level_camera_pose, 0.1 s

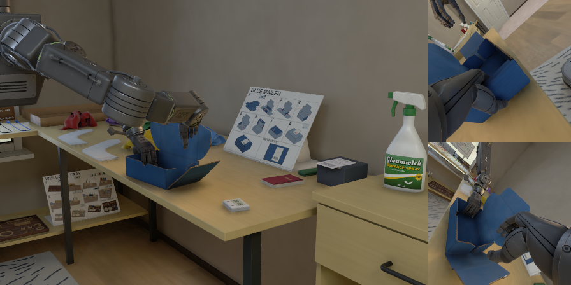R -92 313 1462, -5 93 38, -12 -38 92, 40, tips 13 13 105, 18 66 105, 3 65 105, -10 66 102, -23 68 92. L -257 456 1676, 0 100 0, -68 0 73, 4, tips 13 -31 104, 18 -47 105, 4 -47 104, -10 -47 101, -23 -73 92. Base. Camera 478, 0 21 98, 100 0 0
R477578615495593538488462592040t500500500i500500500m500500500r500500500l500500500 L436614669500600500432500573004t500500500i500500500m500500500r500500500l500500500 B500500500

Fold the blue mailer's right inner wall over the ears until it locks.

R477578615495593537488462592040t500499500m500499500 L436614669500600500432500573000t502474488i498517492m500508496r500503499
